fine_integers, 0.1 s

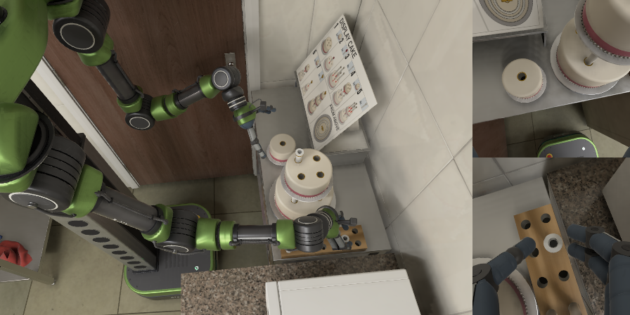R 744 -248 134, 56 -13 -82, -22 -98 0, 34, tips 0 -26 145, 12 25 147, -12 25 146. L 548 95 230, 62 -17 -77, -26 -97 0, 126, tips 0 93 133, 12 -92 135, -12 -92 134. Base. Camera 463 -544 1164, -3 51 -86, 99 -7 -8
74357,-24780,13397,29146,-3262,9178,3449,0,-2614,14546,1151,2547,14671,-1152,2542,14647,54835,9455,23017,28443,-3757,10348,12610,0,9314,13322,1151,-9207,13451,-1152,-9249,13428,0,0,0

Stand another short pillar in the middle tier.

74369,-24704,12597,29150,-3254,9172,3469,0,-2640,14551,1152,2583,14665,-1151,2554,14641,54858,9458,23013,28441,-3757,10351,12610,0,9318,13316,1151,-9274,13369,-1151,-9241,13430,7,5,1
